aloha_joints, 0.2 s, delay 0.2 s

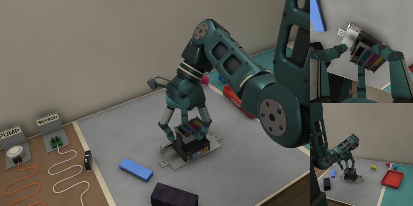R joints 8 -10 109 40 -105 87, 312 32 90, -1 -2 -100, 7 -100 2, 61, tips 0 -45 153, 32 18 156, -31 18 156. Torso joints 823. Base. Camera -112 287 541, 75 -31 -59, -43 -90 -7
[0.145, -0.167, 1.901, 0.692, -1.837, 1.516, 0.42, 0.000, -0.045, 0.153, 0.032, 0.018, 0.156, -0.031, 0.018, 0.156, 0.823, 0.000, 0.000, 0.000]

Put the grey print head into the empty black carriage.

[0.177, -0.159, 1.785, 0.702, -1.779, 1.426, 0.32, 0.000, -0.044, 0.152, 0.010, 0.006, 0.149, -0.010, 0.005, 0.149, 0.823, 0.000, 0.000, 0.000]
